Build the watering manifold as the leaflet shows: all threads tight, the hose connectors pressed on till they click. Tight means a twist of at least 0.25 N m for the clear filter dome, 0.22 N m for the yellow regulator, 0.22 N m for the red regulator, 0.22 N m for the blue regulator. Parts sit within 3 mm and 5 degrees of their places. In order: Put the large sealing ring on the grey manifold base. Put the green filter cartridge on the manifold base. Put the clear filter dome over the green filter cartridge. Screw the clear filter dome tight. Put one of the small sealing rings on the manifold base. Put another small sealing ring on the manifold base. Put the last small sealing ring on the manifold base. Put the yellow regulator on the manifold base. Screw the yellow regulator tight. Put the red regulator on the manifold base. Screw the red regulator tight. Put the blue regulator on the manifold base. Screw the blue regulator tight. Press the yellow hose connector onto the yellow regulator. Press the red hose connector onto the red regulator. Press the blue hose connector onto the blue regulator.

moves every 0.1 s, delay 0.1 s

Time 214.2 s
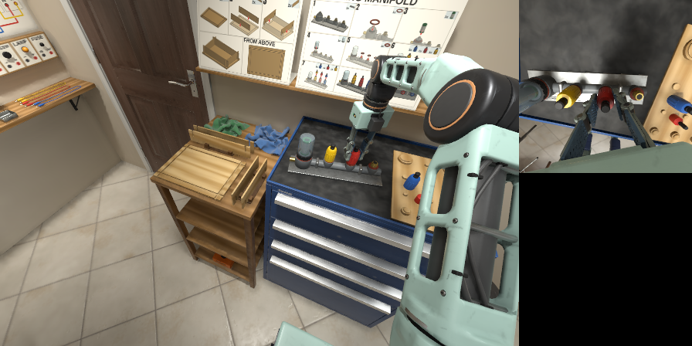C546 R580625393500600501600500507032e566535308

R501500499499499500509
hold
hold
R499500500500496499500
R500500500500477500500
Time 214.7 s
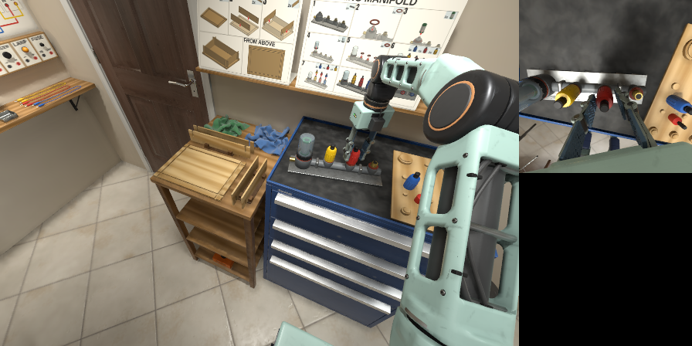C546 R581625393500600500600500509042e566536308

R500500500500456500500
R500500500500447500500e513503497
R499500500500445501500
R500500500500446501500
R500500500500445501500
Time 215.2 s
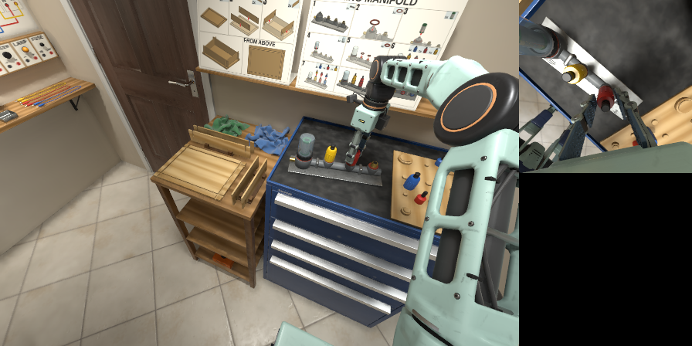C546 R581625393500600500558500581042e572537307

R500500500500445500500
R500500500500445500500
R500500500500445500500e512506498
R500500500500445501500
R500500500500445501500
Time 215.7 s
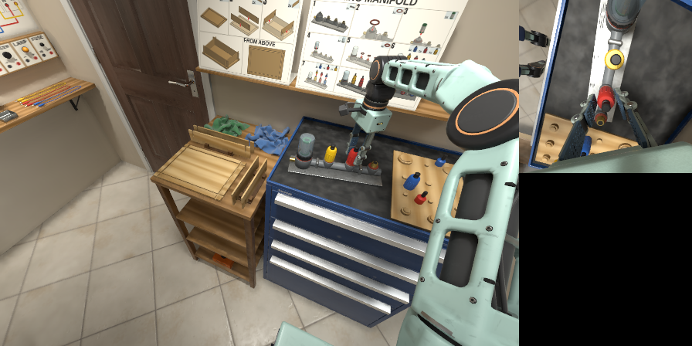C546 R581625393500600500459500591042e577540306

R499500501500445500500
R500500500500445500500
R500500500500445500500e511509501
R500500500500445500500
R500500500500446500500
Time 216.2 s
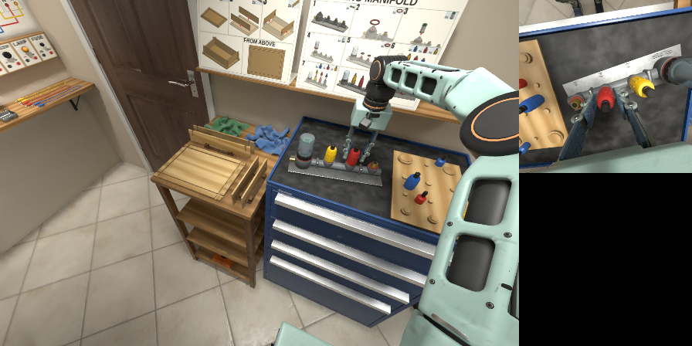C546 R580625393500600500400500510042e582543305

R500500500500445500500
R500500500500445500500
R500500500499446500500e508510501
R500500500499445500500
R500500501500445500500
